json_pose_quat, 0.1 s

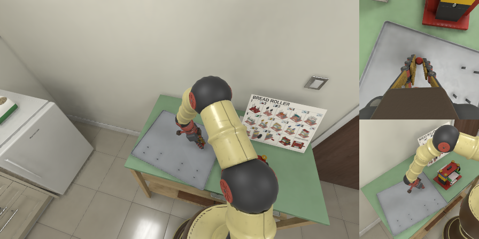R 561 18 55, -6 -43 -90, -99 14 0, 19. Base. Camera 56 189 974, 61 -4 -79, -6 -100 0
{"arm": {"position": [0.561, 0.018, 0.055], "rotation": [0.169, 0.638, -0.737, 0.147], "gripper": 0.019}, "base": [0.000, 0.000, 0.000]}

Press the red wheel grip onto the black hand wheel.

{"arm": {"position": [0.558, -0.004, 0.094], "rotation": [0.147, 0.638, -0.746, 0.126], "gripper": 0.000}}
